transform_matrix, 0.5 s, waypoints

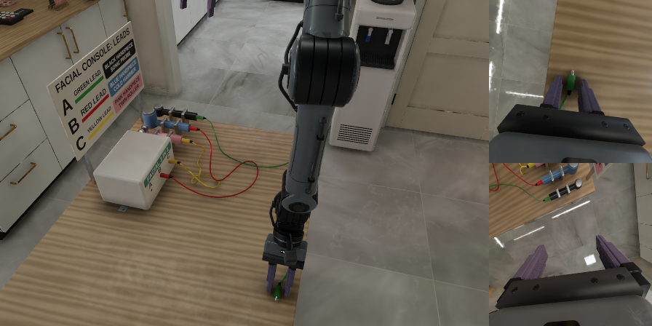R 565 12 386, 8 11 -99, 99 14 10, 94. L -83 539 17, -14 43 -89, 95 32 0, 32. Base. Camera -256 948 816, 41 -61 -67, -83 -56 0
right matrix: -0.145 0.986 0.084 0.565 0.984 0.135 0.114 0.012 0.101 0.099 -0.990 0.386; gripper: 0.094
left matrix: -0.288 0.947 -0.144 -0.083 0.844 0.322 0.430 0.539 0.453 0.002 -0.891 0.017; gripper: 0.032
base: 0.000 0.000 0.000

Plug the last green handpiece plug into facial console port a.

left matrix: -0.288 0.947 -0.144 -0.082 0.843 0.322 0.430 0.539 0.454 0.002 -0.891 0.018; gripper: 0.000
base: -0.001 0.000 0.000
